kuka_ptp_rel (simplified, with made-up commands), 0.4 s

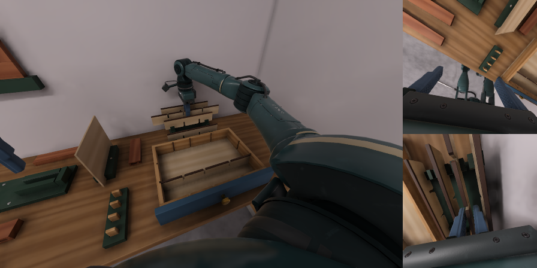R joints 90 39 -80 52 83 -98 -60, 598 -368 106, 0 -1 -100, 95 -31 0, 16. L joints 121 40 -89 105 -61 103 -111, 387 149 271, 0 0 -100, 0 -100 0, 110. Torso joints 319. Base. Camera 96 -54 439, 61 -49 -62, -63 -78 0

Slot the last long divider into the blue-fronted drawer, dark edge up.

R: PTP_REL {A1 0.01, A2 -0.03, A3 0.00, A4 -0.09, A5 0.00, A6 0.00, A7 -0.06}
R: GRIP(0.4)
